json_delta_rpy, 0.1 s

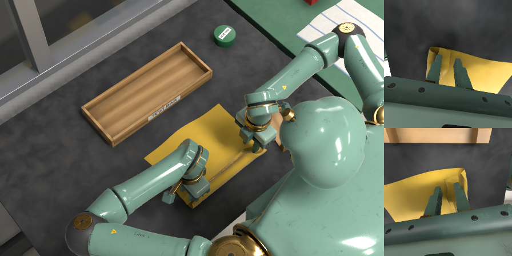R 344 -112 27, -1 0 -100, -100 -1 1, 25. L 344 117 28, 1 -2 -100, 100 2 1, 25. Base. Camera -79 510 1363, 37 -34 -87, -64 -77 3

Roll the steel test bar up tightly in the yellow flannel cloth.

{"right": {"position": {"x": -3.3, "y": 12.1, "z": 8.7}, "grip": 0.19}, "left": {"position": {"x": -4.4, "y": -12.3, "z": 9.0}, "grip": 0.20}}
